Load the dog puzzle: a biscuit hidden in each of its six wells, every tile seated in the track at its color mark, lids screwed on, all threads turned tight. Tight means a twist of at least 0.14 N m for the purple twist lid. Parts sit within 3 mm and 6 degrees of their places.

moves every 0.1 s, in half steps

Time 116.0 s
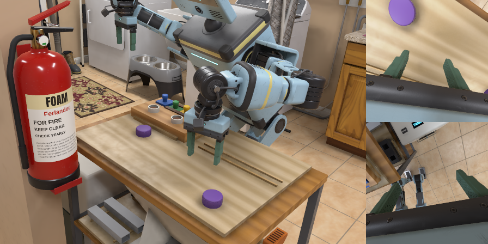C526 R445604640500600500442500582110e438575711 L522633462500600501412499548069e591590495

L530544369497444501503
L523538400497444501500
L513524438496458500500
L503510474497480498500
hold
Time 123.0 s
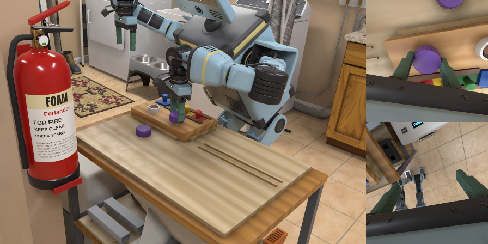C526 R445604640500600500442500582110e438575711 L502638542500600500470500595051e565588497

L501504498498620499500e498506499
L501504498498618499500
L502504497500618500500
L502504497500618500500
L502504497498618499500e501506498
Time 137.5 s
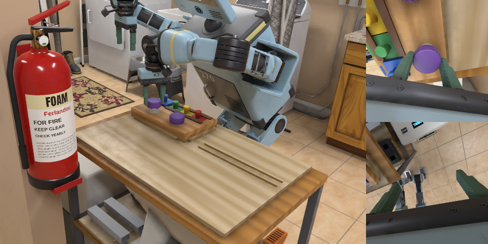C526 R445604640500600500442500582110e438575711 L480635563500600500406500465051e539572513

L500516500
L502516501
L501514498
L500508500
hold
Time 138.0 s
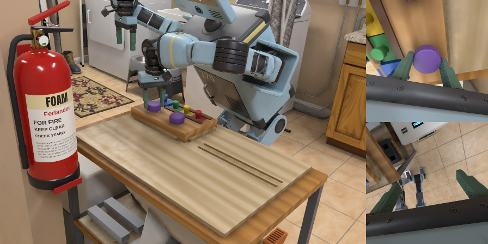C526 R445604640500600500442500582110e438575711 L480638563500600500406500465051e539573512

hold
hold
hold
L501502498500548500500e498506499
L501502498500596500500
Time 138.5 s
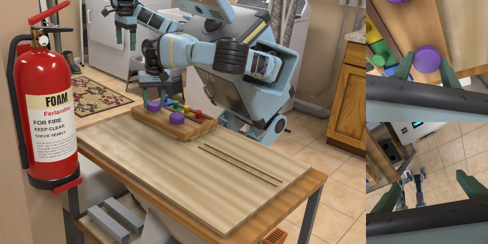C526 R445604640500600500442500582110e438575711 L480638563500600500401500488051e539574512

L501502498498616499500
L500502500498616499500e495518497
L500502500500618500500
L500502500500618500500e498518496
L500502500500616500500
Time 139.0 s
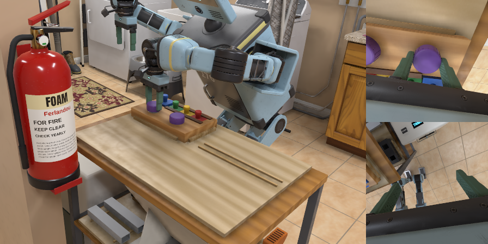C526 R445604640500600500442500582110e438575711 L480638563500600500444500583051e538579511

L500502500500616500500e497516498
L500502500498616499500
L500502500498618499500e497516498
L500502500498618499500
L500502500498618499500e496514500
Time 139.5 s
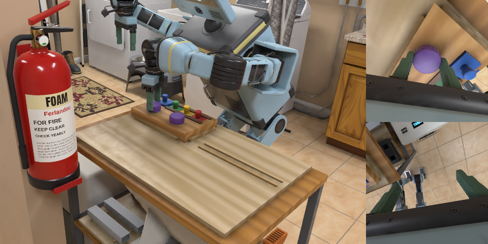C526 R445604640500600500442500582110e438575711 L480638563500600500547500588051e537584510

L500502500498616499500
L500502500500616500500e498510499
L500502500500618500500
L500502500500616500500
L500502500500616500500e497508501
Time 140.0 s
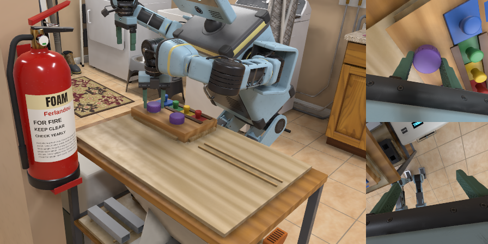C526 R445604640500600500442500582110e438575711 L480638563500600500600500499051e537588510

L500502500500616500500
L500502500500616500500
L500502500500616500500e498512499
L500502500500616500500
L500502500500616500500
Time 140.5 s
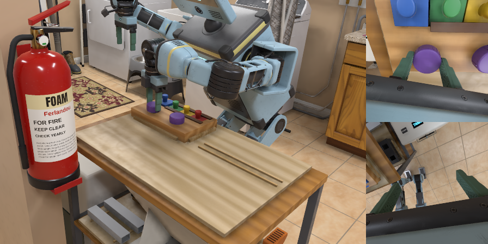C526 R445604640500600500442500582110e438575711 L480638563500600500546500411051e536590510

L500502500500616500500e501506498
L500502500500616500500
L500502500500618500500
L500502500500610500500e501508498
L501502498500568500500
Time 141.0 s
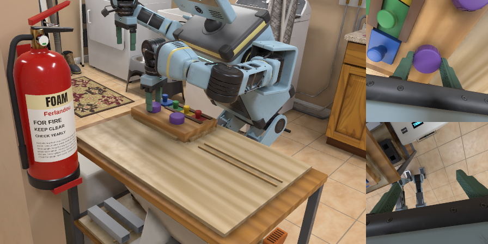C526 R445604640500600500442500582110e438575711 L480639563500600500448500415051e536593510

L501502498500526500513
hold
hold
hold
L499500502500492500500
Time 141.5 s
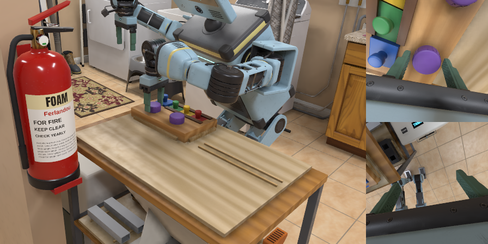C526 R445604640500600500442500582110e438575711 L481639563500600500444500417064e536593509

L500498500500454500500
L500498500500414500500
L500498500500394500500e499492502
L500500500500390500500
L500500500500390500500e502484501
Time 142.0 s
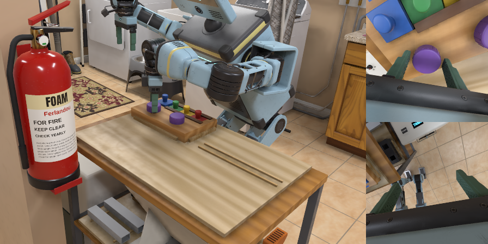C526 R445604640500600500442500582110e438575711 L480639563500600500524500403064e536592509

L500500500500390500500
L500500500500390500500
L500502500500390500500
L500500500500390500500e502486501
L500500500500390500500
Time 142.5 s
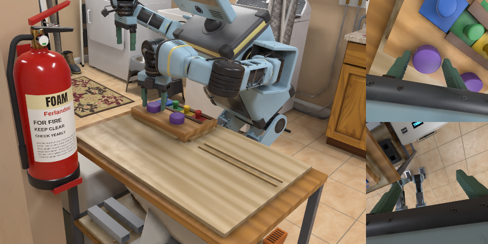C526 R445604640500600500442500582110e438575711 L480639563500600500596500470064e537589510

L500500500500390500500
L500500500500390500500e502486501
L500498500500390500500
L500500500500390500500
Re500502500 L500500500500390500500e502488501
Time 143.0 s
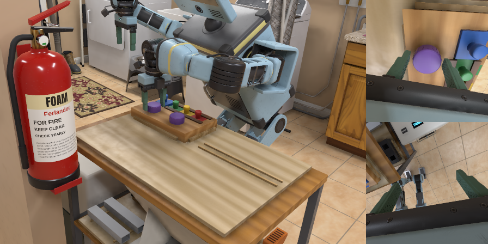C526 R445604640500600500442500582110e438575711 L480639563500600500581500558064e537586510

L500500500500390500500
L500500500500390500500
L500500500500396500500e500484504
L500500500500428500500
L500500500500462500476
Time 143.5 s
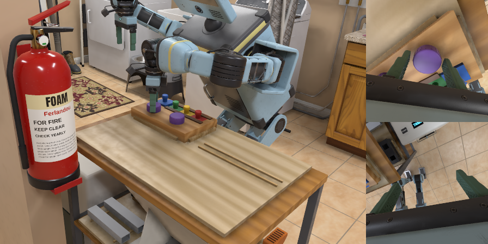C526 R445604640500600500442500582110e438575711 L480639563500600500504500600064e537582510

L500500500500486500500
hold
hold
hold
hold
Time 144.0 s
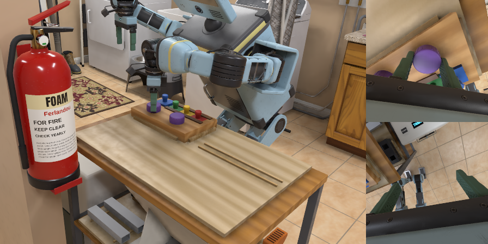C526 R445604640500600500442500582110e438575711 L480639563500600500497500600051e537582510

L500500500500508500500
L500500500500544500500
L500502500500584500500
L500502500500602500500e498510499
L500502500500606500500
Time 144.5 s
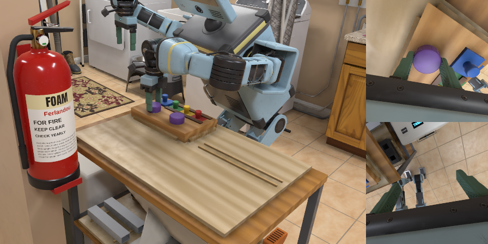C526 R445604640500600500442500582110e438575711 L480639563500600500556500583051e537585510

L500502500500606500500
L500502500500606500500e499514497
L500502500500606500500
L500502500500608500500e497508501
L500502500500606500500
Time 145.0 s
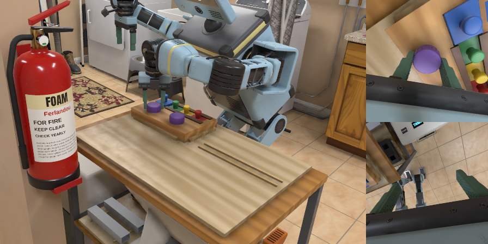C526 R445604640500600500442500582110e438575711 L480639563500600500600500499051e537588510

L500502500500606500500
L500502500498608499500e498512499
L500502500498606499500
L500502500498606499500e497508501
L500502500498606499500
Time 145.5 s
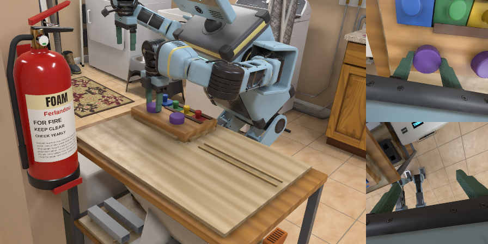C526 R445604640500600500442500582110e438575711 L480639563500600500554500416051e536591509

L500502500498608499500e496504502
L500502500498606499500
L500502500498606499500
L500502500498602499500e497508501
L500502500498580499500
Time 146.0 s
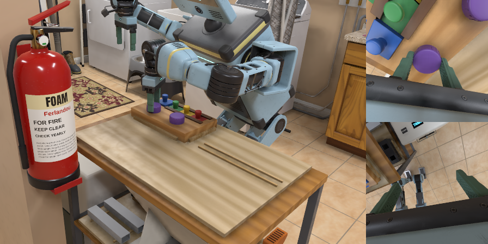C526 R445604640500600500442500582110e438575711 L480639563500600501463500407051e536593509

L500502500498554499500
L500502500498528499500
hold
hold
L500502500499502502500
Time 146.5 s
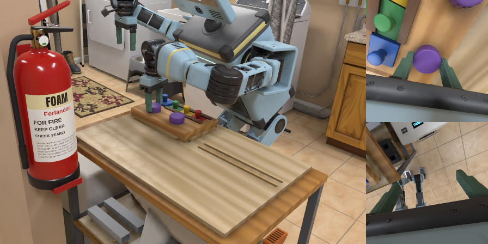C526 R445604640500600500442500582110e438575711 L480639563500600500447500415051e536594510

hold
hold
L500502500500500500513
hold
hold
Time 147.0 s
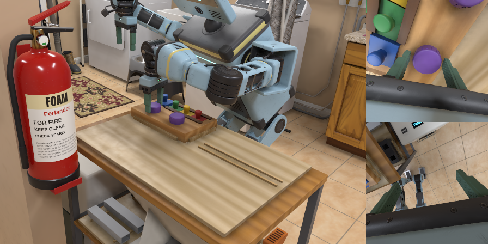C526 R445604640500600500442500582110e438575711 L480640563501600501447501415064e536594509

hold
L500496500
L501472498
L501438498e503462502
L506404490e508444502
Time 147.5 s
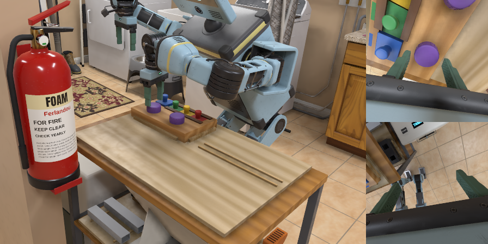C526 R445604640500600500442500582110e438575711 L481631562500600500447500415064e536590510

L514380480e518434501
L520388474
L521412473
L513452482
L505482491
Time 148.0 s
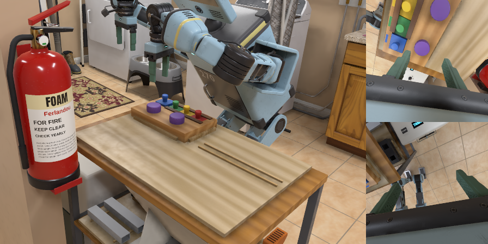C526 R445604640500600500442500582110e438575711 L485608557500600501447500415064e541578509

L501498498
hold
hold
hold
hold
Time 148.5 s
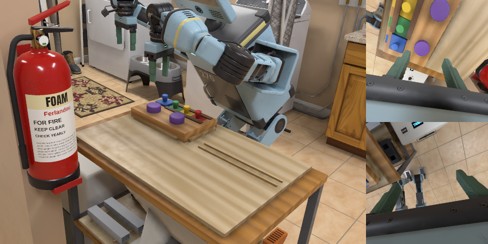C526 R445604640500600500442500582110e438575711 L485608557500600500447500415064e541578509

hold
hold
hold
hold
hold
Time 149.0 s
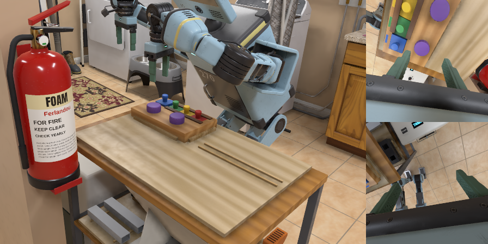C526 R445604640500600500442500582110e438575711 L485608557500600500447500415064e541578509

hold
hold
hold
hold
hold
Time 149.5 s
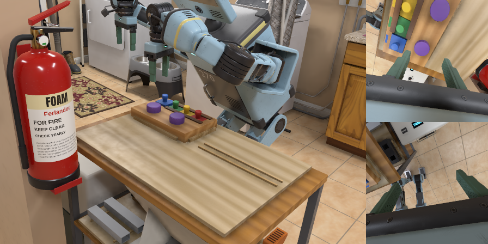C526 R445604640500600500442500582110e438575711 L485608557500600500447500415064e541578509

hold
hold
hold
hold
hold
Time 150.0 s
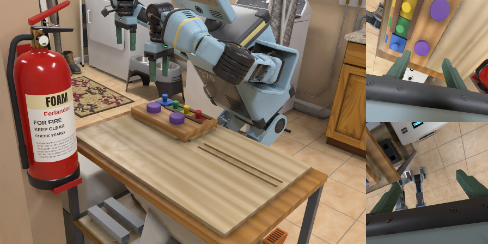C526 R445604640500600500442500582110e438575711 L485608557500600500447500415064e541578509

hold
hold
hold
hold
hold
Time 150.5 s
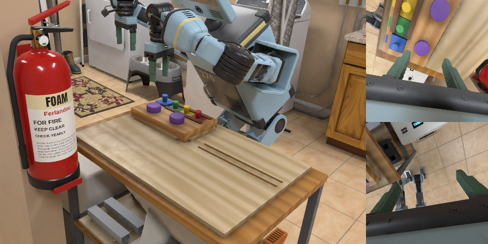C526 R445604640500600500442500582110e438575711 L485608557500600500447500415064e541578509

done
